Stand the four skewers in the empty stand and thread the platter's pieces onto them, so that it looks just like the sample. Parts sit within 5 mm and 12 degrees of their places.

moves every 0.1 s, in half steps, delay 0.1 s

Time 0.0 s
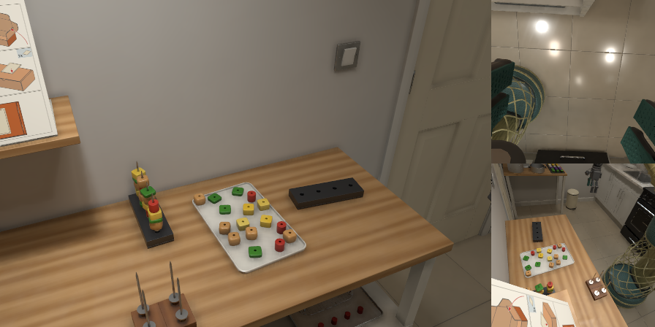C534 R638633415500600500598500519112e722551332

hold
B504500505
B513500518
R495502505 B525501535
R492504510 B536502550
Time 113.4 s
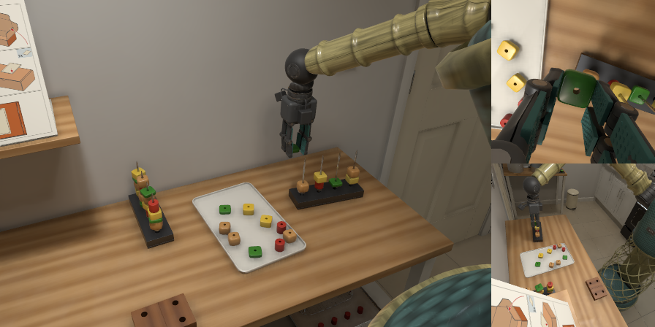C534 R539656505499600500595501532032e620545431

R520498500e518502499
R506500499500502498500
hold
hold
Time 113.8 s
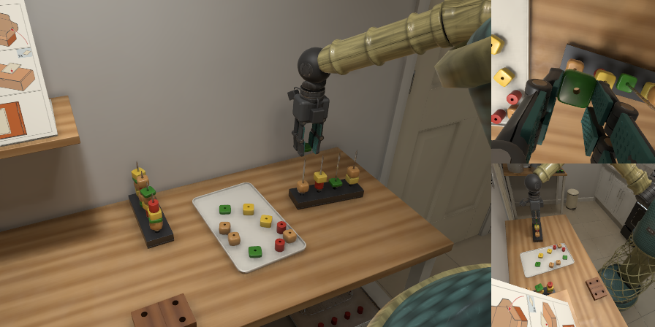C534 R543656505500600500596500529032e622545430

hold
hold
R504516489
R507534482
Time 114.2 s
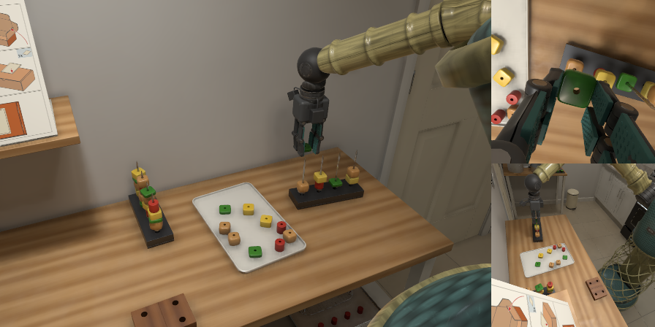C534 R543656505500600500596500529032e622545430

R506534487
R501522496
R500522498
R498530498
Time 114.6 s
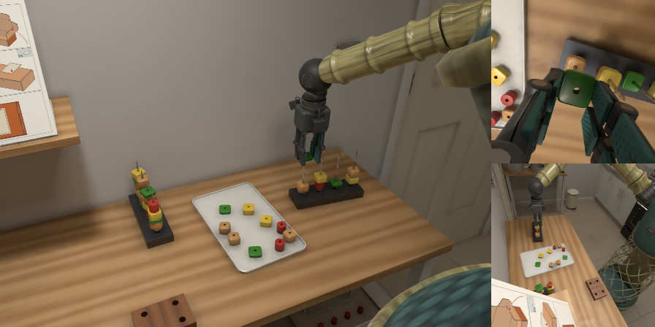C534 R545663503500600500596500529032e622547431

R498548498e494524513
R500564500e493532518
R502574500e490536520
R498568500
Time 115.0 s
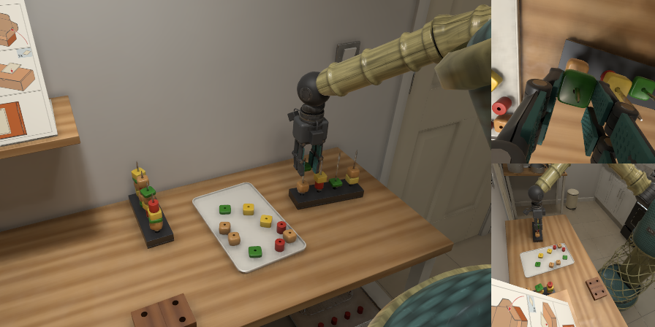C534 R545674503501600500596500529032e619553435

R498546498
R500522498
hold
hold
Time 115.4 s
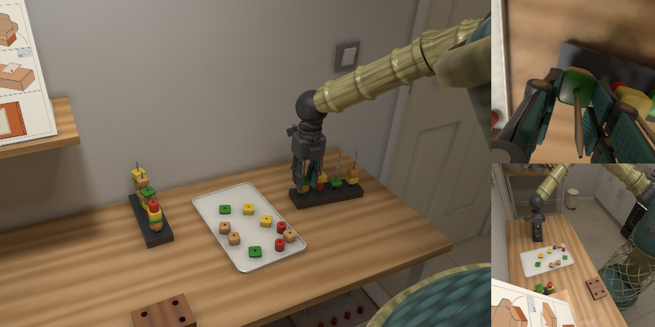C534 R544683503501600500596500530032e618556437

hold
hold
R498500498500500500506
hold
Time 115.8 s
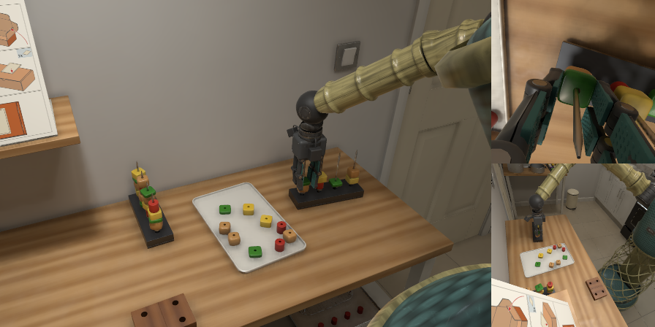C534 R544683503500600500596500530032e618556437

hold
R500498500
R500488500
R500470498
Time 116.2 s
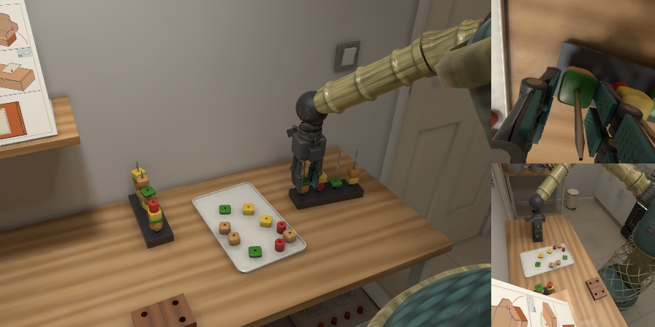C534 R544683503500600500596500530038e618556437

R500442498
R500412498e522464477
R492398491e521458473
R480402481500502500500e509454474
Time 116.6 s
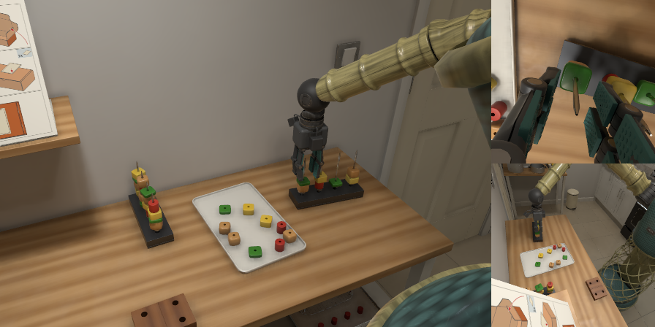C534 R544669503500600500596500529038e622548432

R459432465e488460480
R435476448500504500500e465470488
R422516436e447482498
R422540436498504500500e438492504
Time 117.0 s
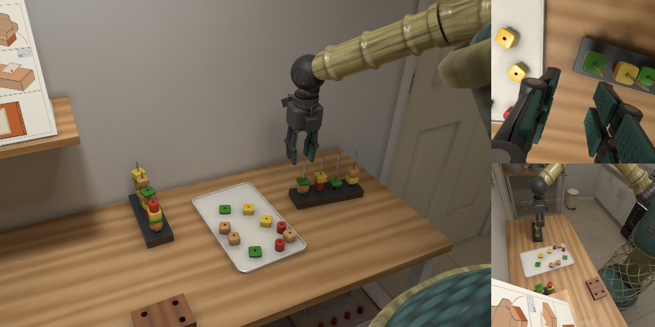C534 R534658494500600501596500527038e615541429

R427550439498504500500e436500508
R429554439500504500500e434504509
R427554439500504500500e432506507
R427554439500504500500e428510506
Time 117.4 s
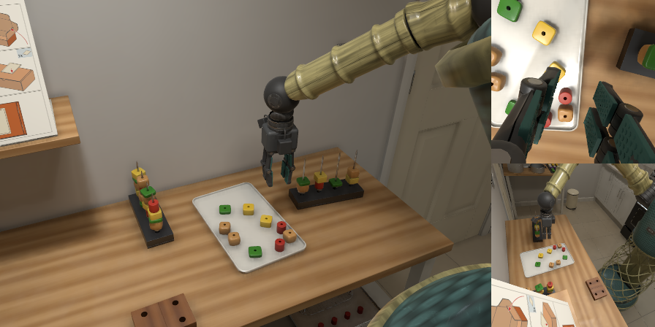C534 R519669481501600500597499525038e601541430

R427554439500504502500
R429554439500504502500
R434550444e425514502
R439546449500502500500e435518502
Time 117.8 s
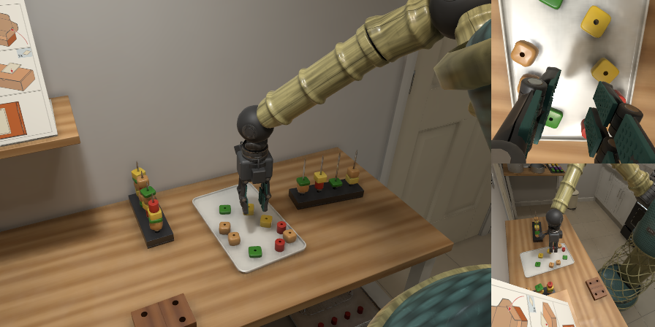C534 R503681467500600500598500522038e583544431

R453536460e447514500
R470524473498502500500
R483510485
hold
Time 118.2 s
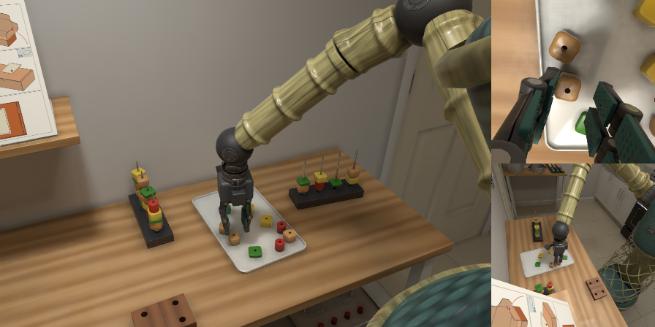C534 R494688460501600500598499520038e575546431

hold
hold
R502512502500506500500
R502526502500510500500
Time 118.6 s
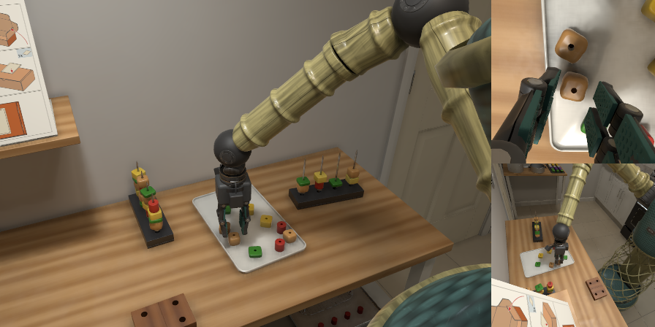C534 R494688460500600500598500520038e574546431

R502534502
R500530502
R500522500
R500514498
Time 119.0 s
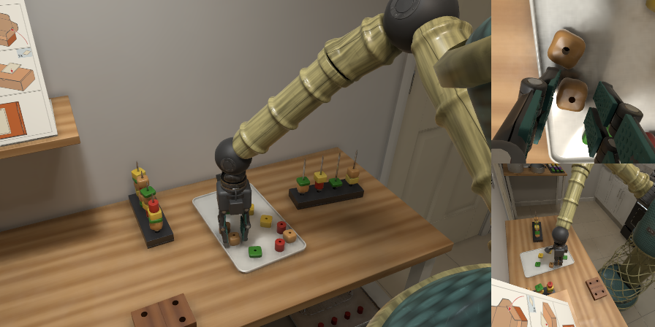C534 R494695460500600499599500516038e571549432

R500508498
hold
hold
hold
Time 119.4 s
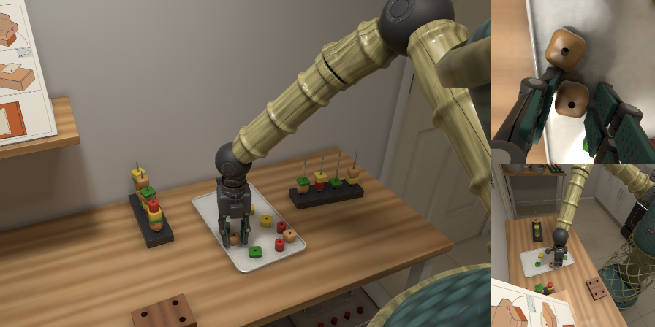C534 R494696460500600499599500516038e571550432

R500498500502500500491
hold
hold
hold
R500490500
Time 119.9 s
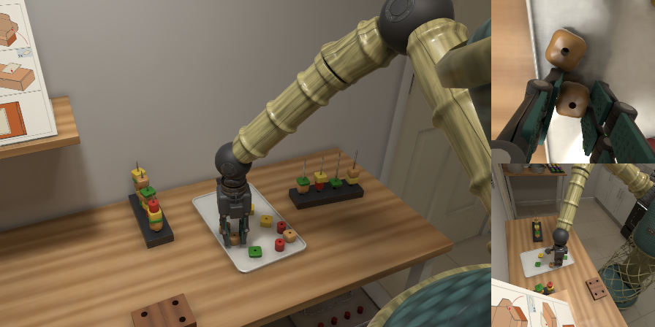C534 R494696460501600500599499516030e570549432

R500470498e520488498
R507444505e538476495
R523422516500498500500e553462490
R543418532
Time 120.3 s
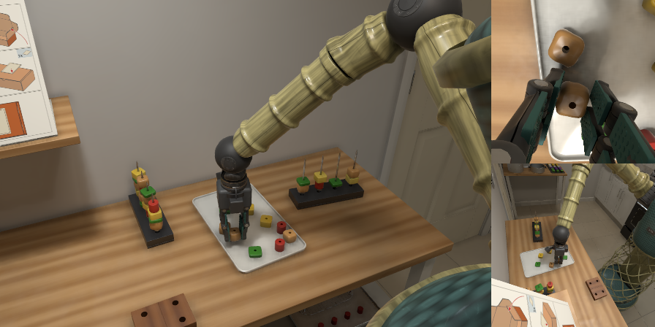C534 R496688461500600501599500516030e578544430

R559428543498496500500
R572442553498496500500
R577446558500496500500e587490497
R576446556500496500500e583496498
